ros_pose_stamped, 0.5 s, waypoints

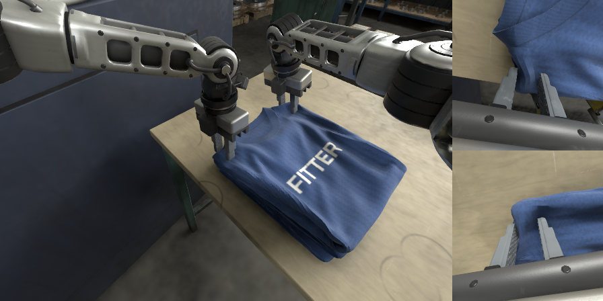R 618 -177 879, 7 -25 -96, -72 -68 12, 29. L 447 5 882, -7 -6 -100, -72 -69 9, 29. Base. Head 0 49. Camera 118 0 1256, 66 0 -75, 0 -100 0
right_pose: {position: {x: 0.6183, y: -0.1771, z: 0.8792}, orientation: {x: 0.912, y: -0.387, z: 0.085, w: 0.103}}
right_gripper: {position: 0.0293}
left_pose: {position: {x: 0.4472, y: 0.0051, z: 0.8822}, orientation: {x: 0.918, y: -0.394, z: -0.021, w: 0.040}}
left_gripper: {position: 0.0291}
base: {forward: 0.0000, left: 0.0000, turn_left: 0.000}
head: {pan: 0.000, tilt: 0.850}

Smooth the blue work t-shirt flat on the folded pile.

right_pose: {position: {x: 0.6116, y: -0.1846, z: 0.8788}, orientation: {x: 0.913, y: -0.387, z: 0.084, w: 0.102}}
right_gripper: {position: 0.0141}
left_pose: {position: {x: 0.4400, y: -0.0017, z: 0.8824}, orientation: {x: 0.918, y: -0.394, z: -0.021, w: 0.040}}
left_gripper: {position: 0.0144}
